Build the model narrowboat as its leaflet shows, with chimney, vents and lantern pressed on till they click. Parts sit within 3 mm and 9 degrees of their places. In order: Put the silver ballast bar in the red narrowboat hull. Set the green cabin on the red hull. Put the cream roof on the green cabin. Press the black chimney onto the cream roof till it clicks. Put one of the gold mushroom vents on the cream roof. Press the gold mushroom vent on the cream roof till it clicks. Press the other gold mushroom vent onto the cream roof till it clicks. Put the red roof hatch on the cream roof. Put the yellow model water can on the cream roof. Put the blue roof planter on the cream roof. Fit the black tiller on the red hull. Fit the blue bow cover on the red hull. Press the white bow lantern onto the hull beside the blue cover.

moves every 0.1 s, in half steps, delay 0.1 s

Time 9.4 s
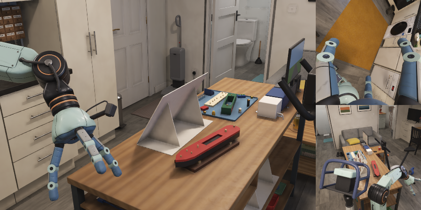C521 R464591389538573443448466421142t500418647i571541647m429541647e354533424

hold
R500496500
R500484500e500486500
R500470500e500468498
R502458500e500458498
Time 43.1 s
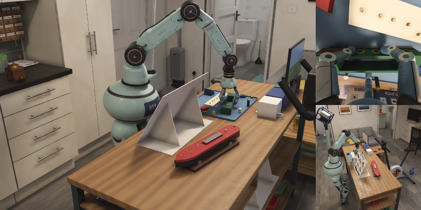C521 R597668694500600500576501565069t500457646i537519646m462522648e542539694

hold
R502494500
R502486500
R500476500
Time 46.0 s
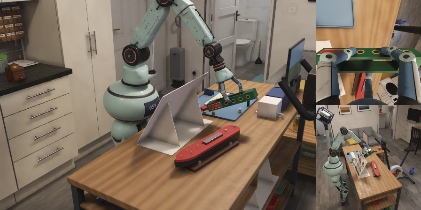C521 R587638626536591478538464415068t500459646i536520645m461523648e513518672

R481490427515562483500
R479490426511564479500
R479490426511562481500
R477492428515560483500
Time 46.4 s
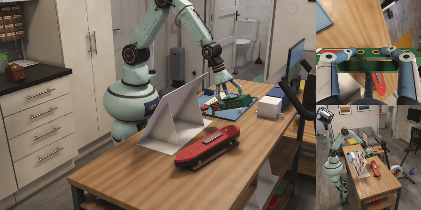C521 R584635609535589472489474404068t500459646i536520645m461523648e512520667

R475496428519562485500
R472498430521562489500
R468500434524560496500
R464506438528560500500
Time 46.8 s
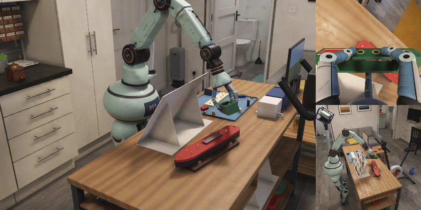C521 R577635592530590469440493421068t500460646i536520645m461523648e511524658

R462510435530560506500
R462512435529556510500
R460516433531550514500
R458518431531542516500
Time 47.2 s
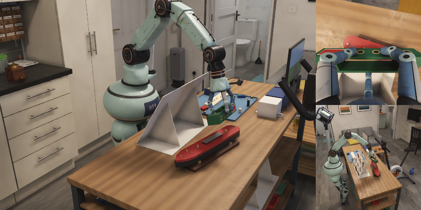C521 R570637580515597479414503450068t500460646i535520645m461523648e513530650

R462518435529530518500
R469516446523518516500
R477518456515510509500
R480518467510504507500
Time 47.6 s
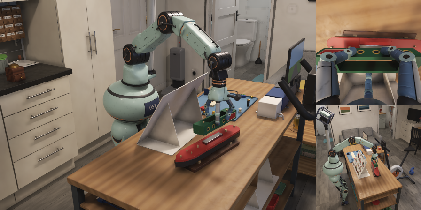C521 R561641565499600500404499473068t500460646i535520645m461523648e515552633

R487518481506502504500
R497516492
R500508498
R500502500
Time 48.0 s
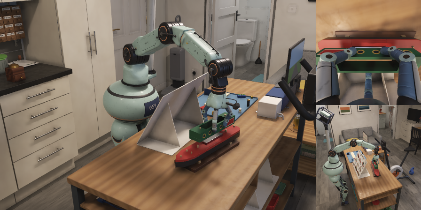C521 R558645562497600504403498475068t500460646i536520645m461523648e515557629

hold
hold
R500506500
R500514500498500498500
R500522500
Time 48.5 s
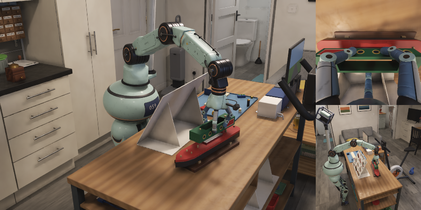C521 R558647562497600504403498475068t500460646i536520645m461523648e515557629

R498524500
R498520500
R500512500
R500510502
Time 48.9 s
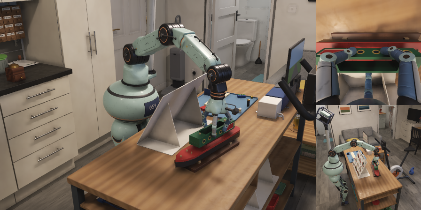C521 R558651561498600503403499475068t500460646i536520645m461523648e516558629

R500512502
R500512500
R500512500
R500508500
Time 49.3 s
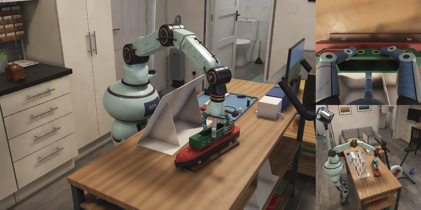C521 R558654562498600503403499475068t500460646i536520645m461523648e516559628

R500504500
R500502500
hold
hold
Rt500498501i501501501m507495499
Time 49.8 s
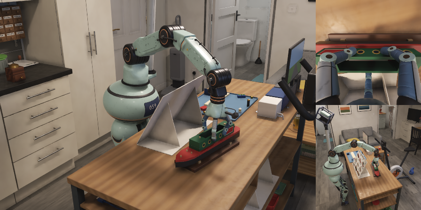C521 R558655562498600503403499475070t500459646i537520646m460523649e516560628

Rt500501500i499500500m500500501
Rt500498500i501501500m498501500
Rt500497500i503503500m496502500
Rt500491500i508505500m494504499
R500500500t500490500i508505500m495503498
Rt500493500i505503500m498501498
Rt500498500i502501501
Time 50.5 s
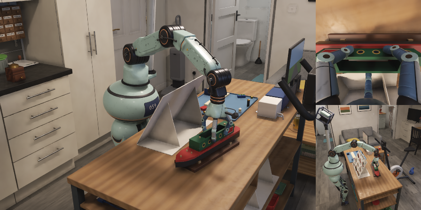C521 R558655562498600503403499475084t500451646i543524646m455526648e516560628

hold
hold
R500484500
R502470502
R505462512494498498500
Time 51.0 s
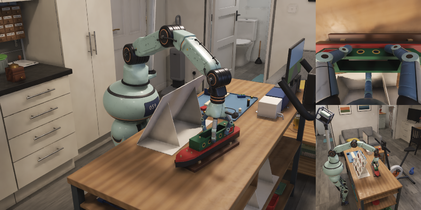C521 R558654562498600503403499475087t500449646i545525647m455526646e516560628

R508464525488498493500
R514464539481496489500
R519468551477492486500
R522468562473484484500
